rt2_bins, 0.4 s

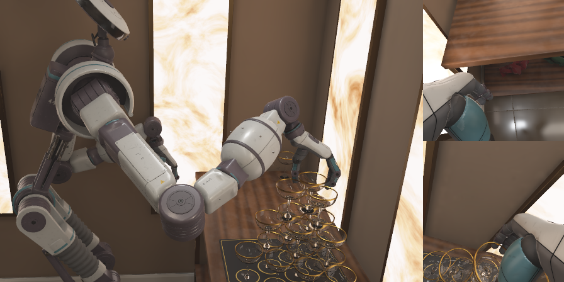R 691 -487 1059, 1 0 -100, 85 -52 1, 79, tips 21 6 153, 30 106 155, 6 105 154. L 365 210 747, -42 -26 -87, -89 -8 46, 119, tips 21 14 152, 30 -130 154, 6 -130 154. Base. Camera -86 -1654 1732, 32 87 -38, 94 -33 4

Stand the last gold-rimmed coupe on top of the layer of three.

0 128 128 130 128 128 128 29 129 117 128 128 140 128 128 140 128 128 128 128 128 128 128 0 128 128 128 128 128 128 128 128 128 128 128 128
